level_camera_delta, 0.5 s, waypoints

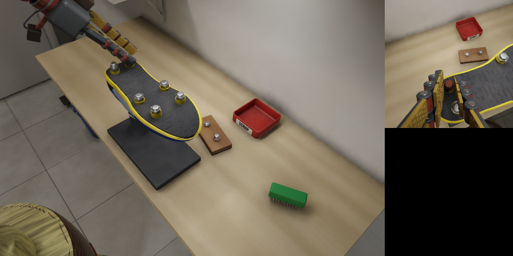R -151 386 561, 55 81 21, 35 1 -94, 18. Camera 632, 0 75 66, 100 1 0

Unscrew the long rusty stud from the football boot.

R502500498499442499514
